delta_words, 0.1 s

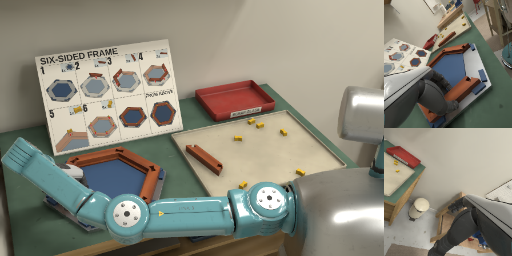R 747 591 1044, 0 100 0, -3 0 100, 96, tips 15 -12 123, 21 106 124, 4 106 125. L -287 854 922, 0 100 -2, -62 -1 -79, 26, tips 16 -26 124, 21 -67 125, 4 -68 125. Base. Camera 891, 1 56 83, 100 -3 0

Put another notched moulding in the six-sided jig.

R right 0 L up 1 open 4t500502500i500498500m500498500 B500500500
